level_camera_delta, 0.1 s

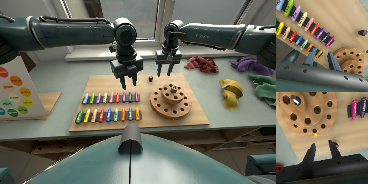R 138 353 441, 0 100 -1, -100 0 -5, 43. L -38 318 322, 1 100 0, 88 0 48, 39. Base. Head -3 49. Camera 466, 0 75 66, 100 0 0

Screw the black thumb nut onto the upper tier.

R464521534500500501500 L462510500500500500500 B500500500
